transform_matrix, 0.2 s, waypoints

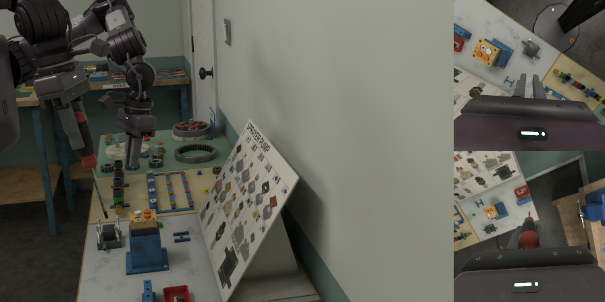R 483 -272 365, 21 0 -98, 7 -100 1, 29. L 447 52 202, -15 -15 -98, -72 69 0, 14. Base. Camera 894 -1103 646, -17 93 -33, 99 17 -3
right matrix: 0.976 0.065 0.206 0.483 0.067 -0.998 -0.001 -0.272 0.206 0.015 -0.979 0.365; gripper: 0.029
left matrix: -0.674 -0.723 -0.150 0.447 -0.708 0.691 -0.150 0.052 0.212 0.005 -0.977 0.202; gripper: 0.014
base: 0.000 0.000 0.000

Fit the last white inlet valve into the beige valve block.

right matrix: 0.976 0.065 0.207 0.483 0.067 -0.998 -0.001 -0.272 0.206 0.015 -0.978 0.366; gripper: 0.000
left matrix: -0.697 -0.699 -0.160 0.445 -0.681 0.715 -0.155 0.046 0.222 0.001 -0.975 0.203; gripper: 0.011
